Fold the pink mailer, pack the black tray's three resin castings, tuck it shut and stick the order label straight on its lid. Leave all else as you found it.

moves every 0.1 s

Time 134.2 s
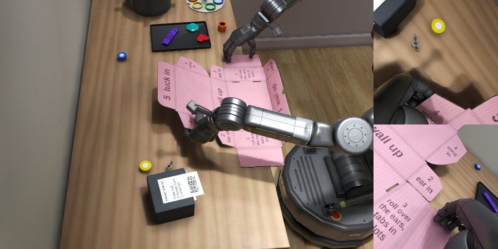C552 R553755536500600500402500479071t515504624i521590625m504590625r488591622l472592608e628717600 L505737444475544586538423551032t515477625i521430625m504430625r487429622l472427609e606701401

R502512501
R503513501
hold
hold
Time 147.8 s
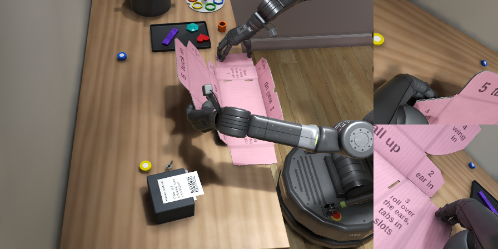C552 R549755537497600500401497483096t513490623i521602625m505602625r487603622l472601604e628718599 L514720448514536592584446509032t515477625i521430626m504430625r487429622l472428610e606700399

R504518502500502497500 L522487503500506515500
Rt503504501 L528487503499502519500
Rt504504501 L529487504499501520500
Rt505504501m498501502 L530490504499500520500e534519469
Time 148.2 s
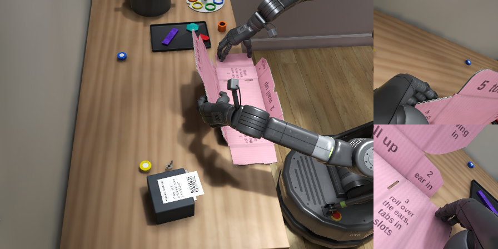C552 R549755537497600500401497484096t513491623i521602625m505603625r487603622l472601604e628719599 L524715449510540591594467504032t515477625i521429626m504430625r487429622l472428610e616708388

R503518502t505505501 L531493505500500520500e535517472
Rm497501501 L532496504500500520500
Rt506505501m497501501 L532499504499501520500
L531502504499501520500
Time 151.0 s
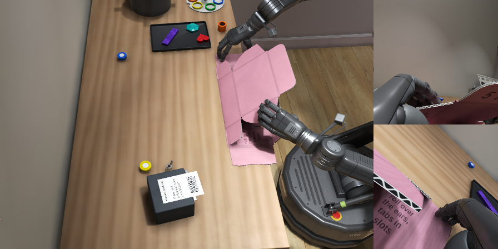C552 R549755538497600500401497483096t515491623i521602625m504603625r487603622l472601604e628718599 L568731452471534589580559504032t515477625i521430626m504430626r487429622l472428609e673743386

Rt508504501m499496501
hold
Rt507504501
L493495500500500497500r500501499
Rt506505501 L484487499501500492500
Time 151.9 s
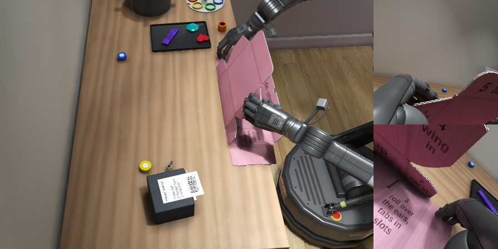C552 R549755538497600500401497484096t515491623i521602625m504603625r487603622l472601604e628718599 L554721451481539590593535504032t515477625i521430626m504430626r487430621l472428609e654725371

Rt505504501 L450480496501499472500r500500501
Rt504505501 L451486496501499471500r500499501
L453492496501499471500
Rm499494503 L455498495501499471500
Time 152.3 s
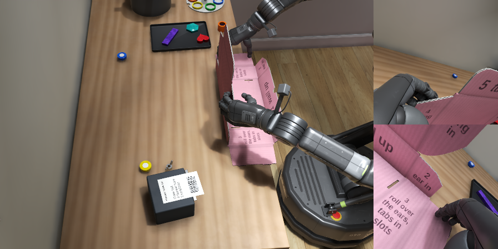C552 R549755538497600500401497484096t515491623i521602625m504603625r487603622l472601604e628718599 L537716449496542591600498505032t515477625i521430626m504430626r487429622l472428609e634714374

L456503493501500472500
L457509492501500472500
Rm499494502 L459513489501500473500
L466516485501499475500
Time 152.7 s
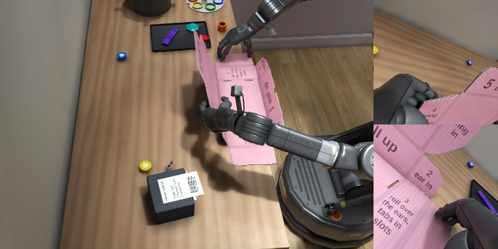C552 R549755538497600500401497484096t515491623i521602625m504603626r487603622l472601604e628718599 L522719445512538592592462504032t515477625i521430626m504430626r487429622l472428609e617706386

L473518481500499478500
L481518479499496483500
Rm499494501 L491515479498487492500
L500514478495478499500e526512464
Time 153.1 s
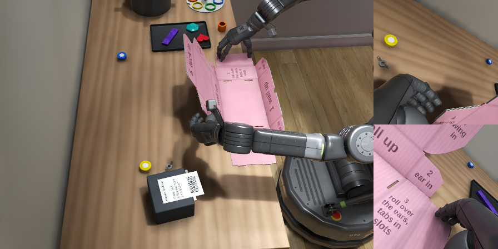C552 R549755538497600499401497484096t515490623i521602625m504603625r487603622l472601604e628718599 L516725438509537592583445514032t515477625i521430626m504430626r487429622l472428609e609700394

L506513477494474503500
L509511480493479505500
L510512487488495507500
Rm500493502 L511514493483512507500
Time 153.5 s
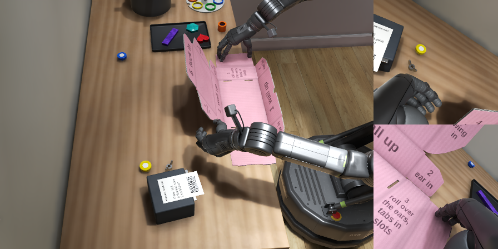C552 R549755538497600500401497484096t515491623i521602625m504603625r487603622l472601604e628718599 L519730430489549587582455535032t515477625i521430626m504430626r487429622l472428609e621704379

L511516497480522506500
L512516496479524506500
L512516497478524507500
L512517496478524507500
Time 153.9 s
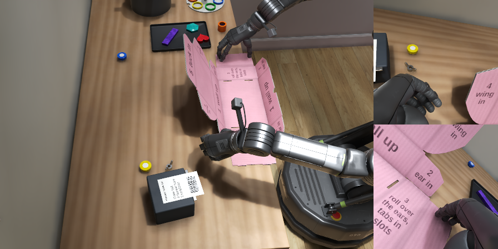C552 R549755538497600500401497484096t515491623i521602625m504603625r487603622l472601604e628718599 L525737428509571570594471518032t515477625i521430626m504430626r487429622l472428609e620702379

L512516497478524506500
L511515497480523506500
Rm500492502 L510513498482520505500
L508511498486516504500
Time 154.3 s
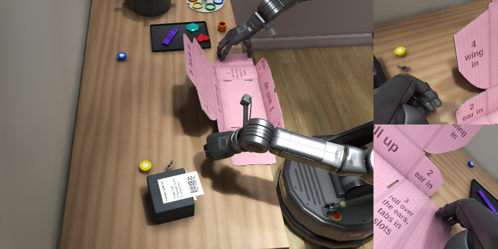C552 R549755538497600500401497484096t515491623i521602625m504603625r487603622l472601604e628718599 L530743425520587545598480496032t515477625i521430626m504430626r487429622l472428609e619701380

L504506500491509502500
hold
L499500501
L499500501500500500500
Rt502506502i500499500l500499500
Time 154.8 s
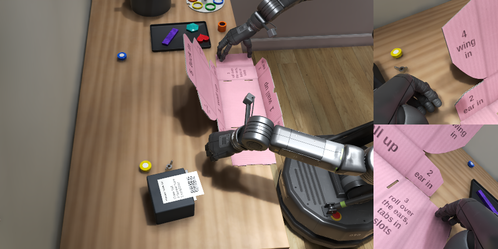C552 R549755538497600500401497484096t515491623i521602625m504603625r487603622l472601604e628718599 L531744425521590539598481492032t515477625i521430626m504430626r487429622l472428609e619701380

R504513500t501510502i500494500m500491501r500494500l500495502
R504508501t500509502i500489500m500487501r500489500l500492504
R503500501t500508501r500489500l500496502
R501493500t500508501i500496500m500487501r500496500l500496502
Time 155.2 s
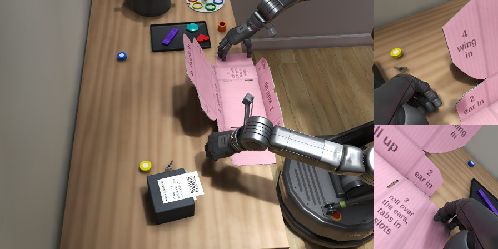C552 R549755538499600500401499485082t515496624i521591626m504596625r488592622l472595607e628718599 L530745425521590539598481492032t515477625i521430626m504430626r487429622l472428609e619701380

R502485488500495498500t500506500i500498500m500494500r500498500
R504479471500488499500t500505500m500497500l500498501
R508482455500482500500t500502500m500499500
R510490446500478500500t501516501i500492500m500494500 L501500499
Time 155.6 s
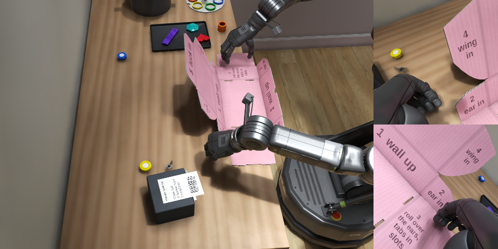C552 R551749526500600500405500469073t515502624i521590626m504591626r488591622l472593608e623718596 L530744425521590539598481492032t515477625i521430626m504430626r487429622l472428609e619701380

R511497441500476500500t500501500i499500500m500500499e478503475
R510499441500476500500t500499500i500501500m500501500
R509506449500480500500t500494499m500502500
R507515460500485500500
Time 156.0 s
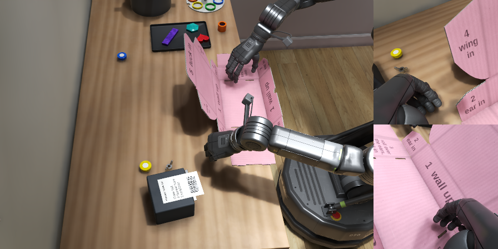C552 R554750505500600501418500442071t515503624i521590626m504590625r488591622l472592608e615719585 L530744425521590539598481492032t515477625i521430626m504430626r487429622l472428609e619701380

R505519477500492500500 L504499501
R503516491499497500500 L507499501500500501500
R503513500 L509500501500500502500e507499491
R502512503 L509500502500500502500
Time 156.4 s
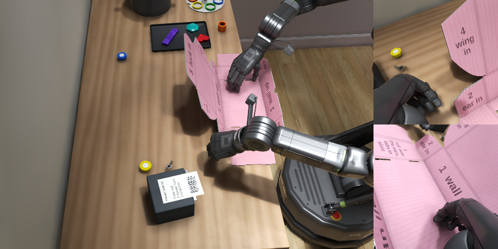C552 R555755501499600499421499438071t515503624i521590626m504590625r488591622l472592608e615722582 L532745425519590539598483492032t515477625i521430626m504430626r487429622l472428609e621701378

R505512503 L509501501500500502500
R508512503501500499500 L508501502500500502500
R512512504 L508501501500499502500
R514512504500499499500 L508500502500499502500
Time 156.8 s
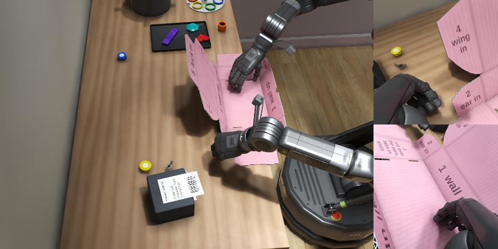C552 R557755501499600500422499438071t513504624i521591625m504592625r488591622l472592608e615723582 L535745425516590539599485493032t515477625i521430626m504430626r487429622l472428609e624701375

R515512504t502499501m500499501 L509500502500500502500
R515512504 L509500502500500502500
R512512504t503498501m500498501 L506499501
hold
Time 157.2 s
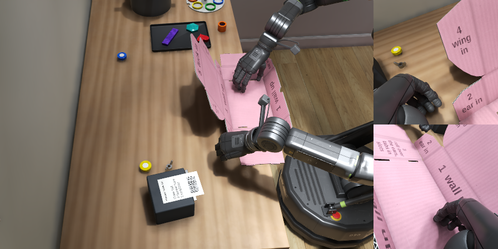C552 R560755501499600499422499437071t513505625i521590626m504592625r488591622l472592608e617723584 L538745426514591540599487493032t515477625i521430626m504430626r487429622l472428609e627702372

R505512503t504497500
Rt504496500m501497501
Rt505496500m501496502
hold
Rt505496500
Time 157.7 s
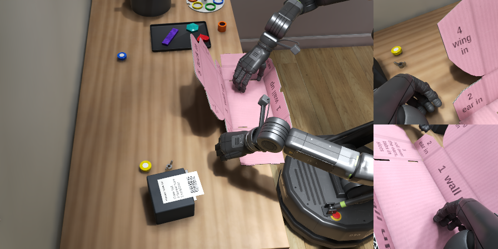C552 R560755501498600499422498437071t514505625i521590626m504591626r488591622l472592608e617723584 L538745426515591540599487493032t515477625i521430626m504430626r487429622l472428609e627702372

Rt505496500 L502498501
Rt505496500 L502498500
Rt505496500
Rt505496500m500497500
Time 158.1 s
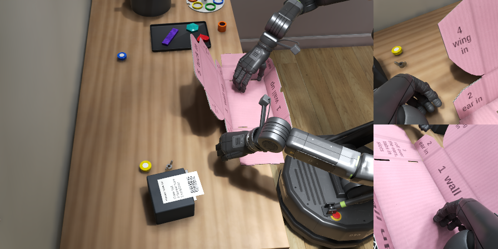C552 R560755501498600499422498437071t514504624i521590626m504590626r488591622l472592608e617723584 L539745425515591540599487493032t515477625i521430626m504430626r487429622l472428609e627701372

hold
Rt505496500
L500500502
L499506505
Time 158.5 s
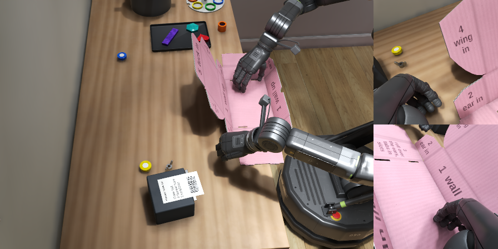C552 R560755501498600499422498437072t515503624i521590626m504589625r488591622l472592608e617723584 L538745426514591540599487493032t515477625i521430626m504430626r487429622l472428609e627702372

L497512510
Rm500499501 L498513520
L499509527
Rt504498500 L501504528
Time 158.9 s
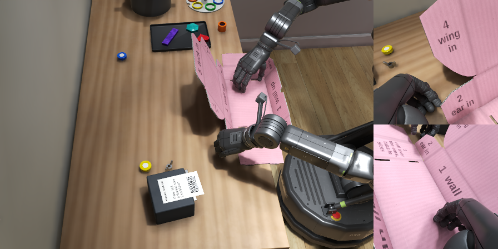C552 R560755501499600499422498437072t515502624i521590626m504589625r488591622l472592608e617723584 L538750433515591540599487493032t515477625i521430626m504430626r487429622l472428609e625704375

Rm500500502 L502501522499501501500
L509498514
L516496508498500501500
L523493505497500502500
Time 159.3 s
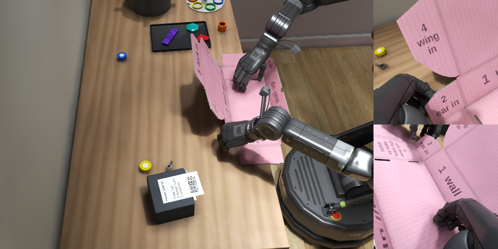C552 R560755501499600499422498437072t515503624i521590626m504589626r488591622l472592608e617723584 L542749438514592538599488492032t515477625i521429626m504430626r487429622l472428609e625705376

Rt504498500m500501501 L525491506495501504500
L524491511493501505500
Rt504499500 L521491516492501505500i500502499
L515491522492502505500e496495502
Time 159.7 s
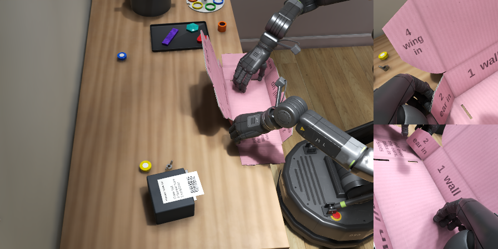C552 R560755501498600499422498437072t515503624i521590626m505589625r488591622l472592608e617723584 L550746442508595529600494492032t515477625i521429625m504430626r487429622l472428609e629704372

Rm499502501 L509491526492503507500
Rt504499500 L501493528493504509500
L496497527494503511500
L491501525494503513500
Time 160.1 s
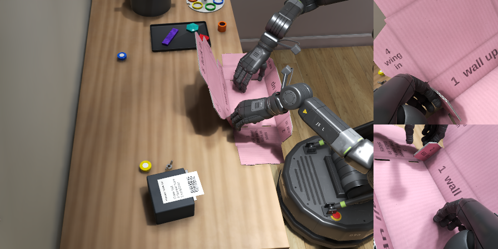C552 R561755501498600499422498437072t515503624i521590626m504590625r488591622l472592608e618723584 L550745451496598520599506488032t515477625i521430625m504430626r487429622l472428609e625704376

L488504523495502513500
Rm499502501 L485508520496502513500
L485512517498502512500i501499501
Rt504499501 L487513512499502509500
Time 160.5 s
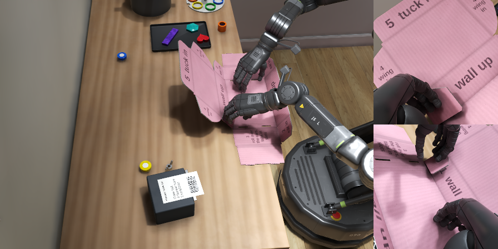C552 R561755501499600499422498437071t515503624i521590626m504590625r488591622l472592608e617723584 L544748458480597516596522485031t515477625i521431625m504430626r487429622l472428609e622709381

L490510507500501506500
L493505503501501504500i500499500
Rm500502501 L497502501m501499500
hold
